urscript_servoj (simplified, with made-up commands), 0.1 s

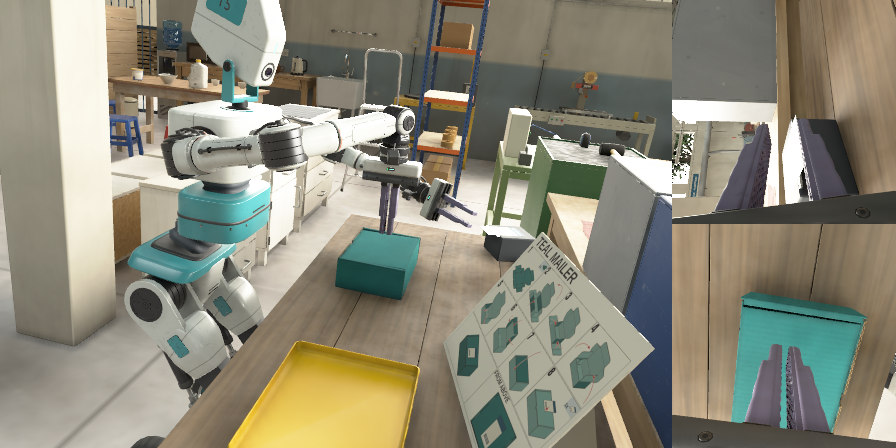R joints 105 25 -90 81 -77 96 -33, 510 -104 160, 2 4 -100, -100 0 -2, 6. L joints 59 60 -73 74 1 23 -5, 696 300 101, 80 -59 -13, -23 -10 -97, 28. Torso joints 249. Base. Camera 699 -1353 579, -23 92 -32, 96 27 9
right: servoj([1.8404, 0.4320, -1.5748, 1.4172, -1.3391, 1.6740, -0.5694])
right: rq_move(243)
left: servoj([1.0382, 1.0402, -1.2782, 1.2857, 0.0163, 0.4073, -0.0815])
left: rq_move(199)
set_torso([0.249])
set_base([0.000, 0.000, 0.0000])

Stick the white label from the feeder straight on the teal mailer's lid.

right: servoj([1.8399, 0.4316, -1.5749, 1.4160, -1.3392, 1.6740, -0.5702])
right: rq_move(239)
left: servoj([1.0317, 1.0033, -1.2735, 1.2198, 0.0131, 0.4387, -0.0937])
